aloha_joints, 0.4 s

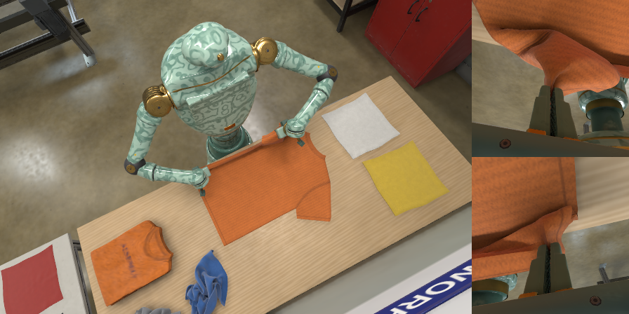R joints 29 50 -60 114 111 -123 100, 232 -242 869, -46 0 -89, -1 -100 1, 3. L joints 52 54 -71 121 129 -125 109, 260 232 959, -45 1 -89, -1 -100 0, 4. Torso joints 418. Base. Camera 751 -148 2189, -36 8 -93, 45 89 -9
[0.901, 0.937, -1.242, 2.114, 2.259, -2.186, 1.901, 0.03, 0.512, 0.875, -1.054, 1.997, 1.946, -2.143, 1.744, 0.03, 0.418, 0.000, 0.000, 0.000]

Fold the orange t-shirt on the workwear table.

[0.939, 0.848, -1.272, 1.910, 2.315, -2.233, 1.830, 0.00, 0.578, 0.823, -1.086, 1.864, 2.052, -2.195, 1.718, 0.01, 0.418, 0.000, 0.000, 0.000]
